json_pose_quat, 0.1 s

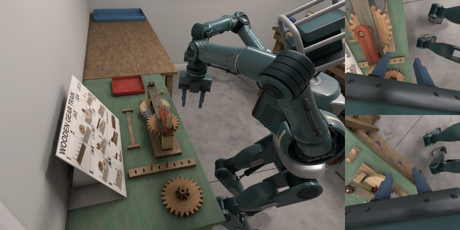R 409 -220 191, 0 0 -100, -98 21 0, 44. L 415 54 220, 1 0 -100, -100 1 -1, 52. Base. Camera 439 714 694, 6 -77 -63, -99 -11 4
{"right": {"position": [0.409, -0.220, 0.191], "rotation": [0.001, 0.629, -0.777, 0.001], "gripper": 0.044}, "left": {"position": [0.415, 0.054, 0.220], "rotation": [0.003, -0.704, 0.710, -0.002], "gripper": 0.052}, "base": [0.000, 0.000, 0.000]}

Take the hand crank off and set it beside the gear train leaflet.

{"left": {"position": [0.416, 0.054, 0.220]}, "base": [0.026, -0.033, 0.068]}
